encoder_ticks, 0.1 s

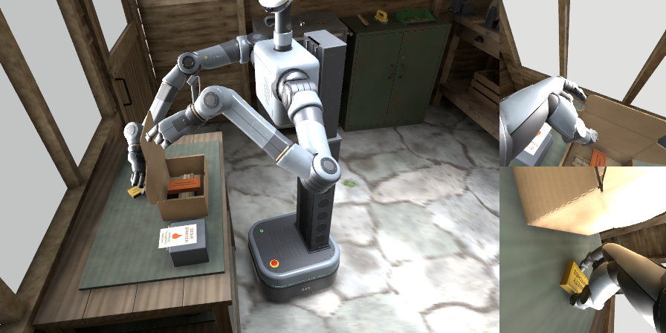R joints 89 21 -130 54 32 35 29, 672 82 31, 43 26 -87, -35 93 10, 30, tips 15 10 124, 26 71 125, 6 44 74, -13 40 67. L joints 4 66 16 141 60 -74 90, 519 255 347, 34 -61 -71, -87 -49 0, 44, tips 17 -5 124, 27 -87 125, 6 -44 75, -13 -40 66. Torso joints 715. Base. Camera 453 1160 893, -16 -77 -62, -96 26 -7
3056,2281,574,2662,2407,2446,2381,30,15,10,124,26,71,125,6,44,74,-13,40,67,2096,2803,2233,3652,2729,1209,3071,44,17,-5,124,27,-87,125,6,-44,75,-13,-40,66,715,0,0,2048

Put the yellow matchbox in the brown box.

3053,2279,573,2656,2409,2450,2382,15,17,22,123,25,62,123,6,44,72,-13,40,64,2097,2803,2233,3651,2730,1210,3071,44,17,-4,124,27,-87,125,6,-44,75,-13,-40,67,714,0,0,2048
